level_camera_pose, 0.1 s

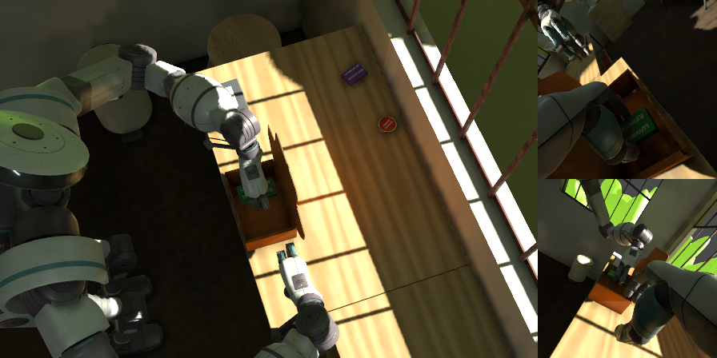R 2 1712 451, -8 94 33, -21 -33 92, 62, tips 21 17 153, 30 99 154, 6 100 155. L -88 1803 722, 10 98 14, -28 -11 95, 49, tips 22 -21 153, 30 -91 154, 6 -91 154. Base. Camera 2644, -3 92 39, 100 3 0
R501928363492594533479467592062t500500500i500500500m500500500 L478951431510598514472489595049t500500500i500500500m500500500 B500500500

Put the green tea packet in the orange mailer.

L479958431511598514472490595035t501487498i500508498m500504499
